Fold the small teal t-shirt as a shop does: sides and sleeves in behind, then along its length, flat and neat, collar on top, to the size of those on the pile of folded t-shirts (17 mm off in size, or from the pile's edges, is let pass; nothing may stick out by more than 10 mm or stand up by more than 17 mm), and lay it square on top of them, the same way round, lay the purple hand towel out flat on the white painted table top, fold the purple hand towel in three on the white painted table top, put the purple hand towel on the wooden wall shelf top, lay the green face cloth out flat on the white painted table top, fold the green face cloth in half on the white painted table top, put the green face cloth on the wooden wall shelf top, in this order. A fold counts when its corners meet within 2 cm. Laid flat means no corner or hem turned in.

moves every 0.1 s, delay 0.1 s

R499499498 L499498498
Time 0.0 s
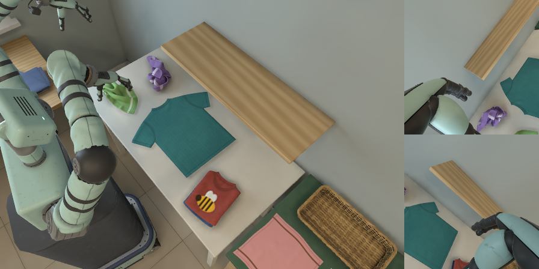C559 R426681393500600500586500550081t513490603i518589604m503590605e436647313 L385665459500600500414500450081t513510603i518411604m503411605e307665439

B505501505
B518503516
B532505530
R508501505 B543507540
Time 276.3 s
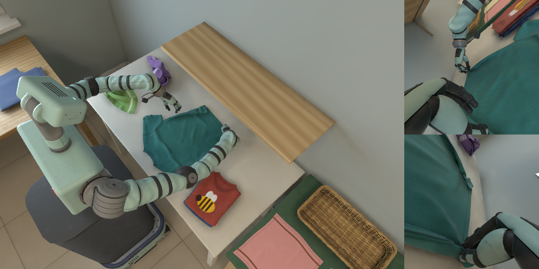C559 R531815432524595520477485596000t512530606i518541605m503542607e481757349 L457792453506600499407506537028t513481605i518441605m504441605e359761469

L458500469500516504500
L459500469500516503500
L463501471500514503500
L471501476500510503500
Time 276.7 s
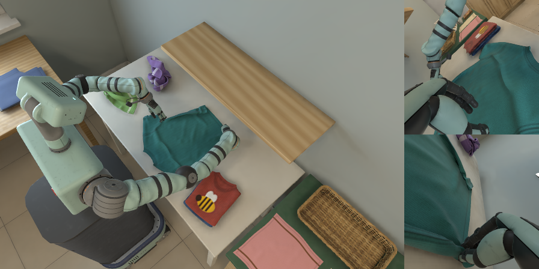C559 R531815432524595520477485596000t512530606i518541605m503542607e481757349 L439793440502600499418502557028t513481605i518441605m504441605e349760471

L481500484500507502500
hold
L498499498
hold
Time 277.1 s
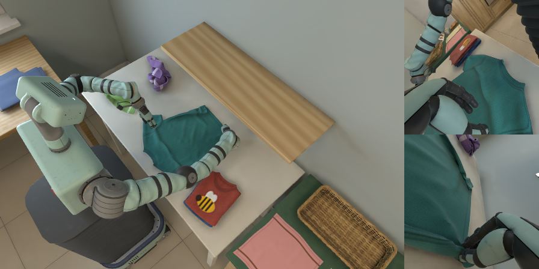C559 R531815432524595520477485596000t512530606i518541605m503542607e481757349 L432793435500600500423500564028t513481605i518441605m504441605e346760471

hold
L505502488
L510507477500499500500
L514514469500498500500
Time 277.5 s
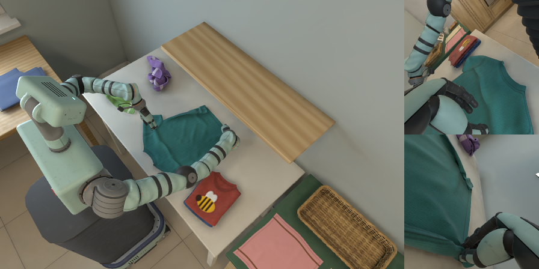C559 R531814432524595520477485596000t512530606i518541605m503542607e481757349 L434795430500600499423500563028t513481605i518441605m504441605e350762470

L516522464501498500500
L514529468501497500500
L511532475500497499500
L506530484500497499500e502523478
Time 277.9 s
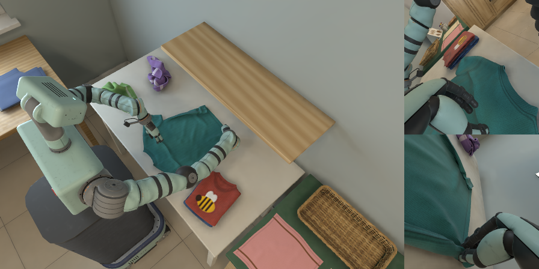C559 R531815432524595520477485596000t512530606i518541605m503542607e481757349 L441808417499600500420500560028t513481605i518441605m504441605e357772461

L502525491
L500514496
L499504499500499500500
L499499500500499500500
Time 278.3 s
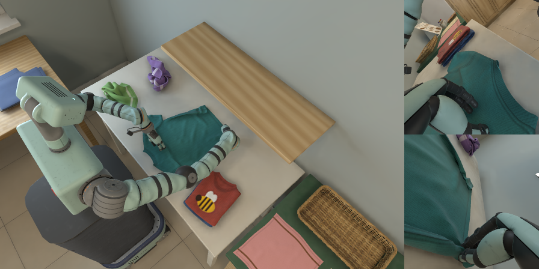C559 R531815432524595520477485596000t512530606i518541605m503542607e481757349 L442815414499600500419499559028t513481605i518441605m504441605e357777457

hold
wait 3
L499500499
hold
L500500499
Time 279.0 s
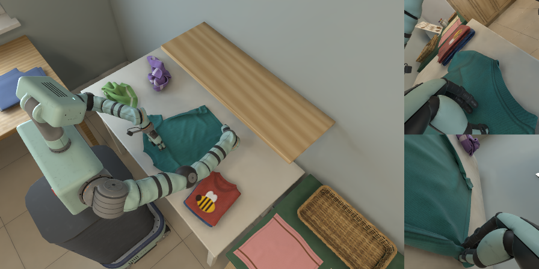C559 R531815432524595520477485596000t512530606i518541605m503542607e481757349 L441815414499600500419500558028t513481605i518441605m504441605e357777457

L500500500
L499500500
L499500499
hold
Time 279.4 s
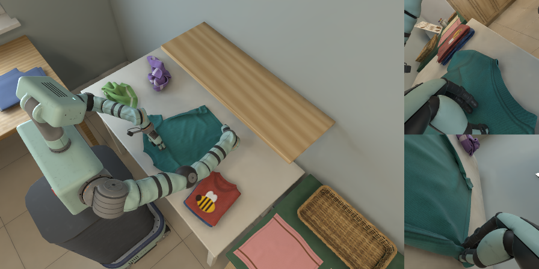C559 R531815432524595520477485596000t512530606i518541605m503542607e481757349 L442816415499600500419500558028t513481605i518441605m504441605e357777457

hold
L499499500
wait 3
L498499499
L497500498
L495500498
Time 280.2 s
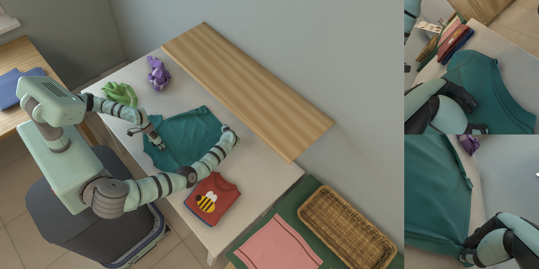C559 R531815432524595520477485596000t512530606i518541605m503542607e481757349 L441816414499600500419500558028t513481605i518441605m504441605e356777456

L494499498
L493499498i500501500
L492500498t500499500
L492500497
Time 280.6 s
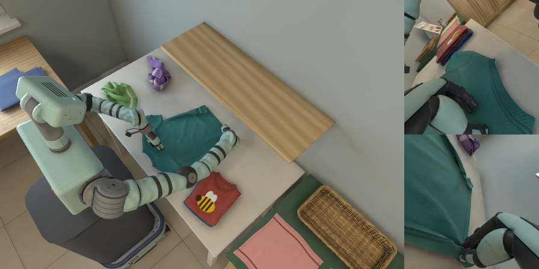C559 R531815432524595520477485596000t512530606i519541605m503542607e481757349 L439816414500600500419500558028t512481605i518441605m504441605e354777457

L493500497
L493500497
L493500498m500500501
L494500498t501501500
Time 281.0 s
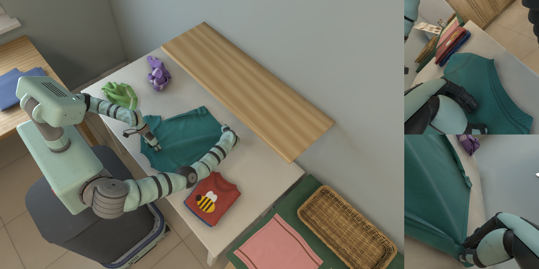C559 R531815432524595520477485596000t512530606i519541605m503542607e481757349 L436816413500600500419500558027t512480605i517441605m504441605e352778457

L496500498i501501500
L497500499
hold
hold
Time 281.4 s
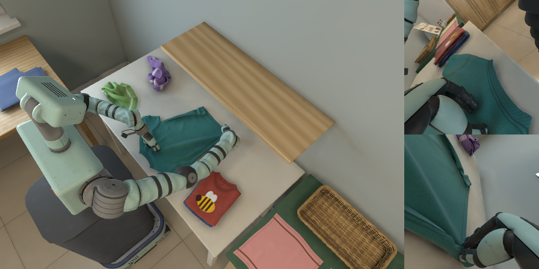C559 R531815432524595520477485596000t512530606i519541605m503542607e481757349 L435816412500600500419500558027t512480605i518441605m504441606e351778457

Lt501501500
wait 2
Lt501501500m499501500
Li499500500
L499498499t500499500i499502500m500502500
L500491499t500496499i500503499m500502499
L501483499t500490498i500507499m501504499
L504478496500499500500t499499500i501500500m501500500
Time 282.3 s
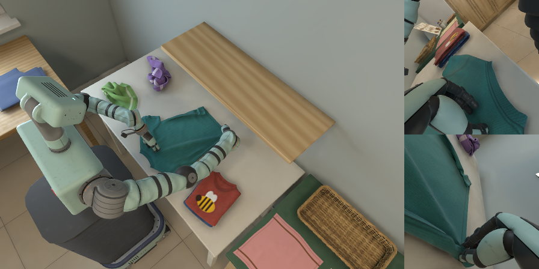C559 R531815432524595520477485596000t512530606i519541605m503542607e481757349 L435814412500600500419500558023t513479604i518443605m503442605e352776458

L508476491500497499500i500498501
L513481486500497500500m500499500
L510490489500498500500
hold
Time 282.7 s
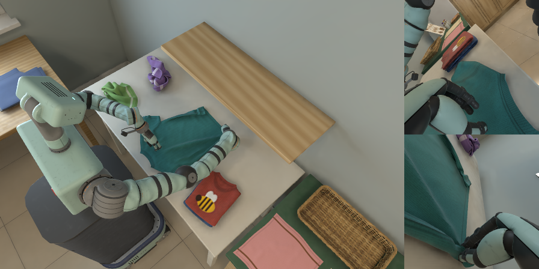C559 R531815432524595520477485596000t512530606i519541605m503542607e481757349 L439806408500600500417500556023t513478604i518443606m504443605e359775458

Lt500501500
hold
L502497496500499500500
L509495489500498500500
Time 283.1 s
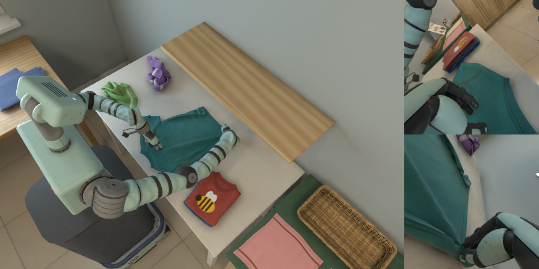C559 R531815432524595520477485596000t512530606i519541605m503542607e481757349 L440806408500600500416500555024t512479604i518443606m504443605e360775457

L516493481500497500500
L523492475500495500500
L528492470500494499500
L530494467500493499500
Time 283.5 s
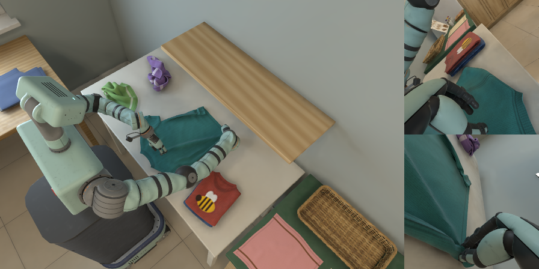C559 R531815432524595520477485596000t512530606i519541605m503542607e481757349 L448803399500600500413500550024t512479604i518443606m504443605e373777451

L532497467500492500500
L533499467500492500500
L532501468500492499500
L531503470500492499500
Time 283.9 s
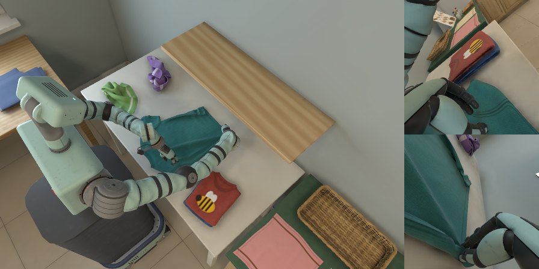C559 R531815432524595520477485596000t512530606i519541605m503542607e481757349 L463803385499600500408499539024t512479604i518443606m504443605e388776437

L528504475500493499500
L521504481500495498500
L512502488500497498500e511495489
hold
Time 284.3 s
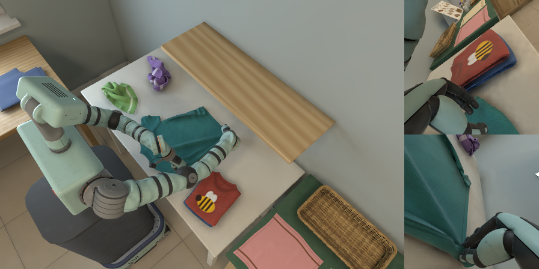C559 R531815432523595520477485596000t512530606i519541605m503542607e481757349 L475805375499600500405500531024t512479604i518443606m504443605e396774427

L500499500
hold
hold
hold
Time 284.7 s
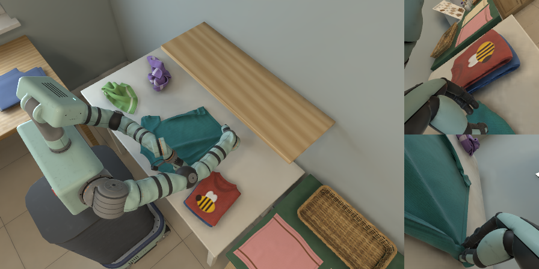C559 R531815432523595520477485596000t512530606i519541605m503542607e481757349 L475805374500600500405500530024t512479604i518443606m504443605e396774427

hold
hold
L499498501
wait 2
L498499500
L500500501
L509506502500501500500e507493500
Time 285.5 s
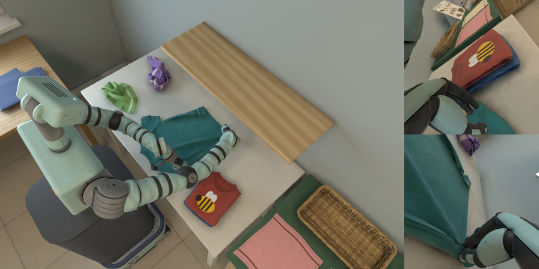C559 R531815432523595520477485596000t512530606i519541605m503542607e481757349 L476805375500600500405500530024t512479604i518443606m504443605e396774428

L517514503e514485502
L516519503500502500500e514484502
L511521502500503500500e511487502
L505513501e507492502
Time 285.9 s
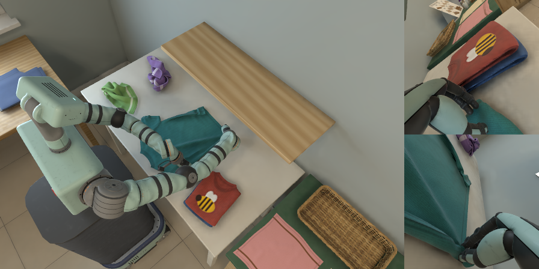C559 R532815432523595520477485596000t512530606i519541605m503542607e481757349 L482814376499600500406499533024t512479604i518443606m504443605e402768428

hold
hold
hold
hold
L499500500
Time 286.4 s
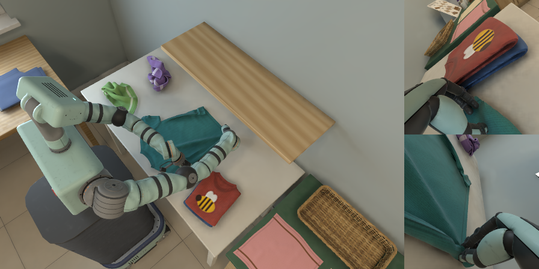C559 R531815432523595520477485596000t512530606i519541605m503542607e481757349 L483815376500600500406500534024t512479604i518443606m504443605e402767429

L499501500
L499501500
L498501500
L498502500
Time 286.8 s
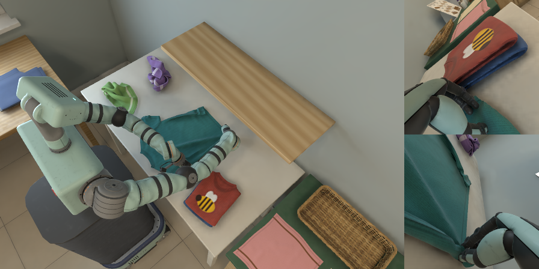C559 R531815432524595520477485596000t512530606i519541605m503542607e481757349 L483816376500600500406500534024t512479604i518443606m504443605e402768428

Li500499499
hold
Lm500499501
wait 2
Li500500501
L499502500
hold
Li500499501m499498501
hold
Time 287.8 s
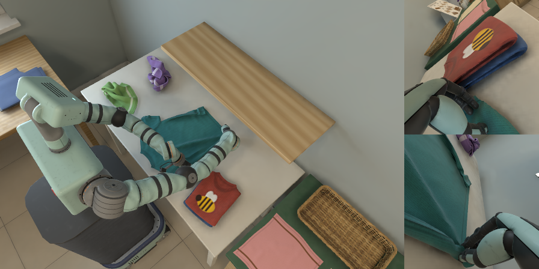C559 R531815432524595520477485596000t512530606i519541605m503542607e481757349 L483816376500600500406501534024t512479604i517443605m503443605e402768428

hold
L498502501t500496500i500505500m500505500
L497502501
L496502502t500496500i500506500m501505500
L495502502t500496500i500506500m500505500
Ri495474484 L495502502t500496500i500506500m500505500
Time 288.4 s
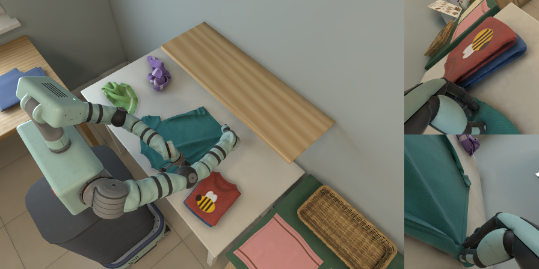C559 R531815432523595520477485596000t512530606i519541605m503542607e481757349 L482816376500600500406501534015t513475604i517447606m503448605e401768429

Lt500496500i500506500m500505500
Lt500496500i500507499m500505500
Lt500496500i500507499m500505500
Lt500496500i500506499m500505500
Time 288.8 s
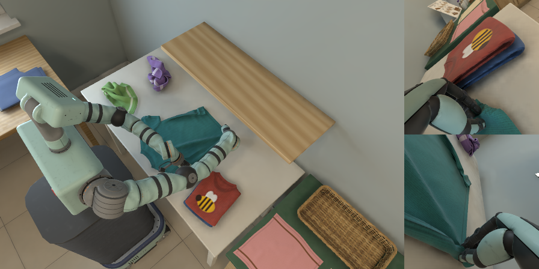C559 R531815432524595520477485596000t512530606i518541605m503542607e481757349 L482816376500600500406500534005t513471604i517454606m503454605e401768429

Lt500495500i500505499m500505500
L498501501t500494500i500502500m500505500
Lt500496500i500501500
Lt501483494i499511496m501506497
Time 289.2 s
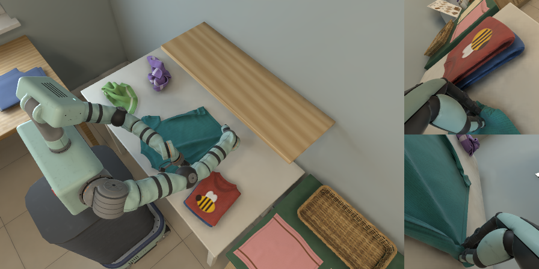C559 R531815432524595520477485596000t512530606i518541605m503542607e481757349 L482816376500600500406500534000t513470606i518456606m503458606e401768429

L499502501t503469485i498521490m501511494
Lt505460476i497527484m502514491
hold
Lt505461477
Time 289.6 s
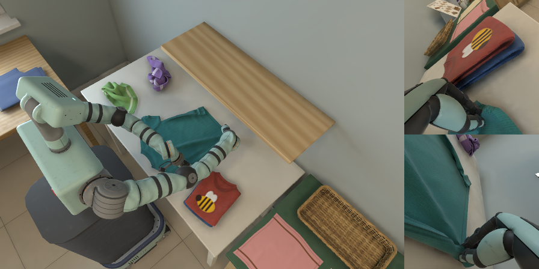C559 R531814432524595520477485596000t512530606i518541605m503542607e481757349 L482816376500600500406500534000t513469605i518458606m504460605e401768429

hold
hold
hold
hold
Lm502510494
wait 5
R498496500 L497496502501501500500
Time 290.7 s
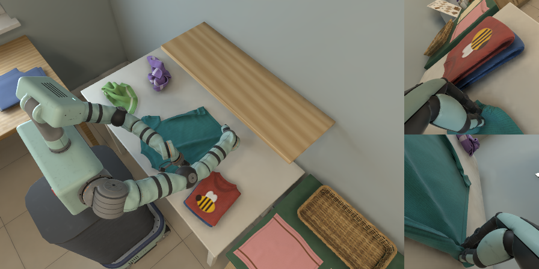C559 R531814432524595520477485596000t512530606i518541605m503542607e481757349 L482816376500600500406500534000t513469605i518458606m503463604e401768429

R497493500500500499500 L496489504501502500500
R496490502501500499500 L494481507500504500500
R495487504501500499500 L491476510500506500500
R492486506501500498500 L488474513500509500500
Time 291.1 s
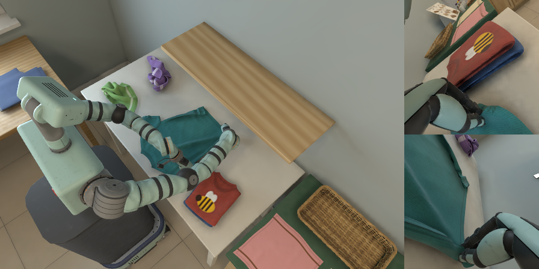C559 R531811433525595521477485596000t512530606i518541605m503542607e482757347 L479809379500600501408500539000t514469605i518458606m503463604e400766435

R490486508502500498500 L487474515500511500500
R490488510502500498500 L486476517500513500500
R489489511502500498500 L484479518500514501500
R488490512502500498500 L483480520500516501500
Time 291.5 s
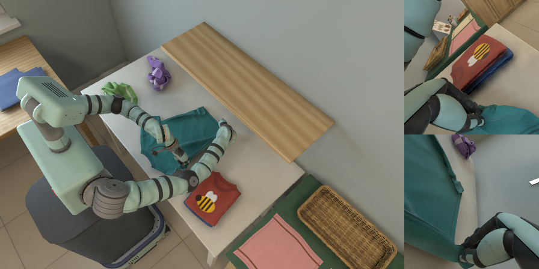C559 R527807437528593523476483596000t512530606i518541605m503542607e483758346 L474799386500600501417500556000t514469605i518458606m503463604e398761445

R488491511502500498500 L482482522500517501500
R488492511502500498500 L481486523499518501500
R488494512502500497500 L481490523499518501500
R488498513502500498500 L482498522500518500500
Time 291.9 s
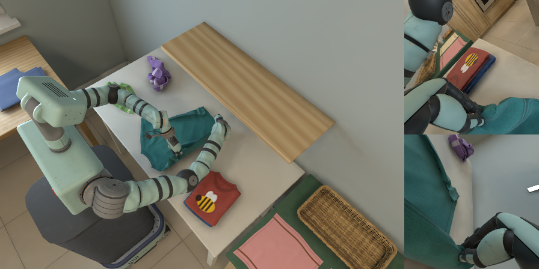C559 R523804443531592526476481595000t512530606i518541605m503542607e482759347 L466794396500600500434500575000t514468605i518457606m503464604e392757456

R488502513502500499500 L482506522500519500500
R487504514502501498500 L483513521500519501500
R487505514502501498500 L484517520500518501500
R489507512502501499500 L485518518500517501500
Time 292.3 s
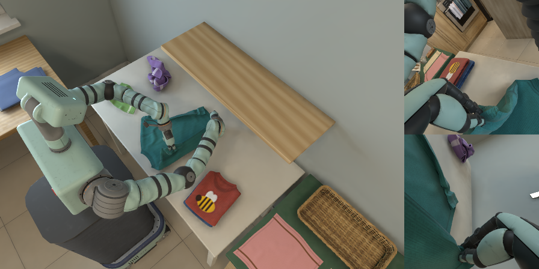C559 R518806450533590528476479595000t512530606i518541605m503542607e478760351 L459799405500600500458500591000t514468605i518457606m503464604e386758460

R490508510502502499500 L486518516500515501500
R492506507 L490514511501512500500
R494504504 L493510507501508500500
L496505503500504500500
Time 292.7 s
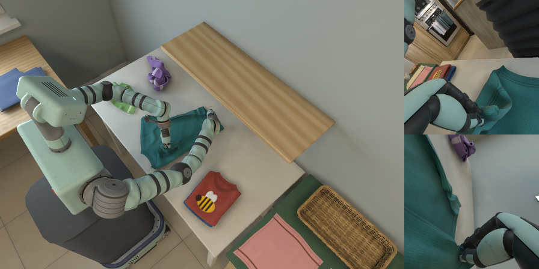C559 R515810453534589529478478595000t512530606i518541605m503542607e475760355 L454806411500600500476500597000t514468605i518457606m503464603e383760460

R498499499
hold
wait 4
L500499499
hold
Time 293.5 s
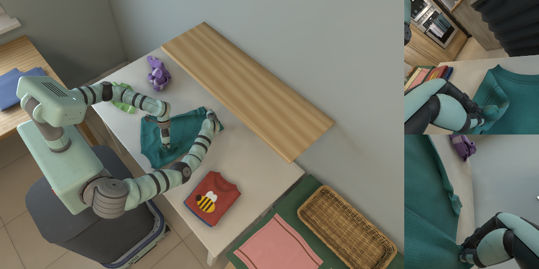C559 R515810454534589529478478595000t512530606i518541605m503542607e475760355 L454807411500600500477500597000t514468605i518457606m503464603e383760460

hold
hold
L501494496500497500500
L504488493500494500500
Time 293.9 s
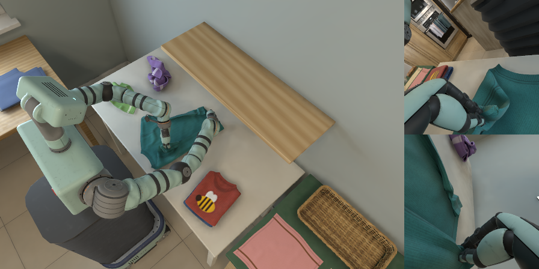C559 R515810454534589529478478595000t512530606i518541605m503542607e475760355 L454806411500600500475500597000t514468605i518457606m503464603e384760460

L507484489500492500500
L509482486500489500500
L511482484500487500500
L513484482500485500500
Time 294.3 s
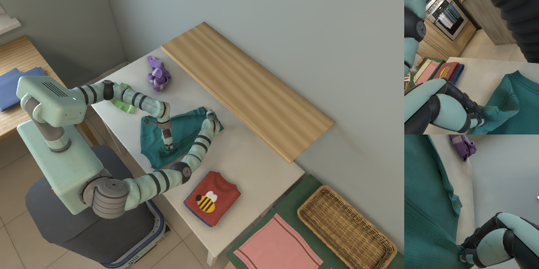C559 R515810454534589529478478595000t512530606i518541605m503542607e475760355 L459799405500600500460499591000t514468605i518457606m503464603e387757459

L514487480500484500500
L514489480500484500500
L513495481500485499500
L511500482500486499500
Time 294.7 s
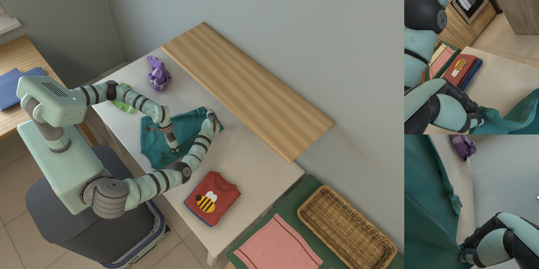C559 R515810454534589529478478595000t512530606i518541605m503542607e475760355 L465795397499600501439499579000t514468605i518457606m503464603e392756456

L508505486500490499500
L506508491500493499500
L502505495
hold
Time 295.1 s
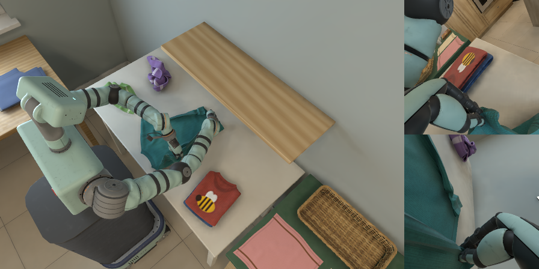C559 R515810453534589529478478595000t512530606i518541605m503542607e475760355 L469798392500600500430500572000t514468605i518457606m503464603e394758452

hold
hold
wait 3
R498498499 L495499505500503500500
R498498499501500499500 L491499510500507500500
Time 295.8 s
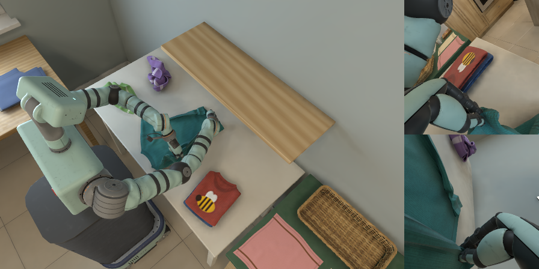C559 R515810453534589529478478595000t512530606i518541605m503542607e475760355 L468798393500600500431500572000t514468605i518457606m503464603e394758453

R497499500 L487501516500511500500
R497499500 L483503520499514500500e486503510
R497500501500501500500 L481506522499516500500e484504510
R497500501 L481509523500517500500e486503509
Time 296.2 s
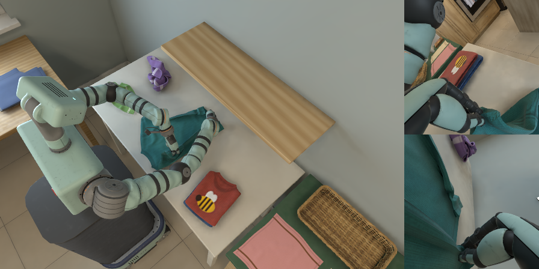C559 R514811454535589530478477595000t512530606i518541605m503542607e474761355 L462800400500600499445501584000t514468605i518457606m503464603e387758458

R496501501 L482512523500517501500e488503507
R496501501 L483514522500516501500e490504505
R497501501 L484515520501515500500e491505503
R497502501 L485516517501513500500
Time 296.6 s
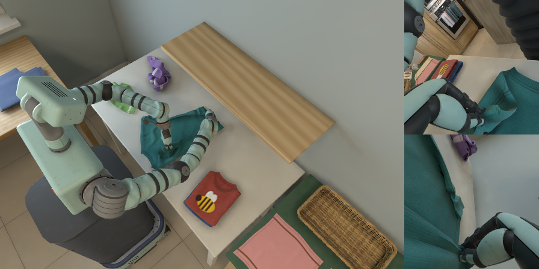C559 R513812455535589529478477595000t512530606i518541605m503542607e473761357 L455806410500600499468501595000t514468605i518457606m503464603e382760461

R497501500 L489513513500510501500
R497500499 L492510509500508501500
L496505504
L499500500501501500500
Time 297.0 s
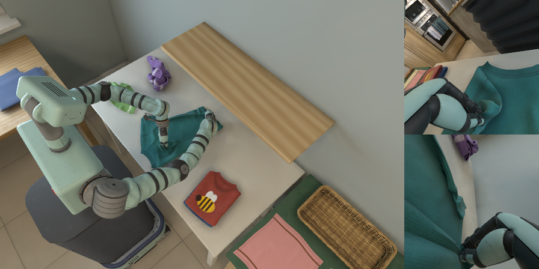C559 R513814456535589529478477595000t512530606i518541605m503542607e473761358 L450812416500600499482501598000t514468605i518457606m503464603e380762461

hold
hold
Ri495475485 L499500499i496526485
Rt504530485i497484491m501492494 L499501499t502472486i498517491m501501498
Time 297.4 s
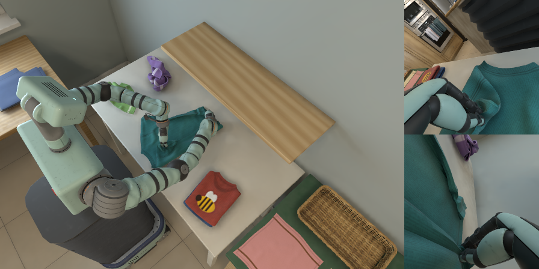C559 R513814456535589529478477595000t512530606i518541605m503542607e473761358 L450812416500600500482500598000t514468605i518457606m503464603e380762461

Rt502508496i499504500m500508499 L499501499t500494496i499498499m500488501
Rt500491499i499516500m499515499 Lt499510499i499490499m500480502
Rt500488499i499517500 Lt498514499i500485499m500483501
Rt500485500i499516499m499512499 L499499500t498516500i500484499m500483501
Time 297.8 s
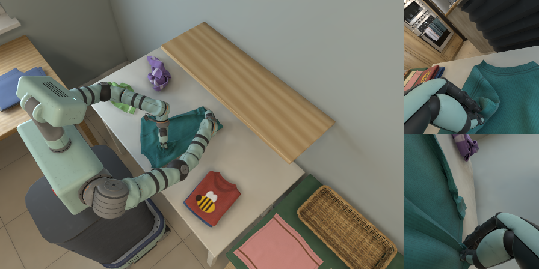C559 R513814456535589529478477595009t513529604i518550605m504551606e473761358 L450813416500600500482500598007t514470604i517452605m504451605e380762461

Rt500493500i500507500m500505500 Lt499508500i500492500m500493500
Rt500498500i500501500m500502500 Lt500502501
hold
Li500501500m500501500
hold
